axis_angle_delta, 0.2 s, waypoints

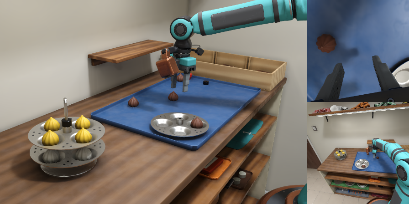R 586 251 85, 0 1 -100, -100 7 0, 50. Camera -189 1239 492, 63 -69 -35, -73 -69 3

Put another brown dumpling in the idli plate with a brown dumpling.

position: 4.7 -3.2 -0.9; rotation: -0.77 -0.63 0.01 0.5
